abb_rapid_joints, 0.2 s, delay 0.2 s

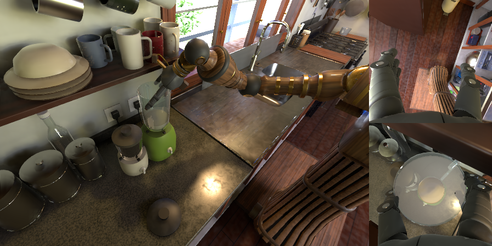R joints 41 63 80 -151 97 -54, 559 -756 328, 33 -52 -79, -84 -55 1, 126, tips 0 -73 144, 23 67 148, 0 72 146, -23 63 148. L joints 16 111 134 -78 73 -35, 425 368 343, 34 0 -94, 18 -98 6, 126, tips 0 76 145, 23 -74 147, 0 -74 147, -23 -74 147. Torso joints 834. Camera 869 -297 716, -52 -49 -70, -73 69 5
T_ROB_R: MoveAbsJ [41.0,62.6,80.1,-150.8,96.9,-54.2], vmax, fine, tool0;
T_ROB_R: g_MoveTo 126.1;
T_ROB_R: Set_thumb [0.0,-73.0,144.5];
T_ROB_R: Set_index [23.0,67.2,147.5];
T_ROB_R: Set_middle [0.0,72.2,146.1];
T_ROB_R: Set_ring [-23.0,62.8,147.6];
T_ROB_L: MoveAbsJ [16.0,110.7,134.5,-77.9,72.7,-35.4], vmax, fine, tool0;
T_ROB_L: g_MoveTo 126.1;
T_ROB_L: Set_thumb [0.0,75.8,144.9];
T_ROB_L: Set_index [23.0,-74.1,146.5];
T_ROB_L: Set_middle [0.0,-74.1,146.5];
T_ROB_L: Set_ring [-23.0,-74.1,146.5];
Set_torso [833.8];

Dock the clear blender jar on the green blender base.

T_ROB_R: MoveAbsJ [38.9,63.3,80.9,-149.6,95.8,-52.8], vmax, fine, tool0;
T_ROB_R: g_MoveTo 112.6;
T_ROB_R: Set_thumb [0.0,-48.2,150.8];
T_ROB_R: Set_index [23.0,44.0,151.4];
T_ROB_R: Set_middle [0.0,59.9,150.1];
T_ROB_R: Set_ring [-23.0,40.0,150.0];
T_ROB_L: MoveAbsJ [16.8,109.1,134.5,-78.6,74.3,-35.2], vmax, fine, tool0;
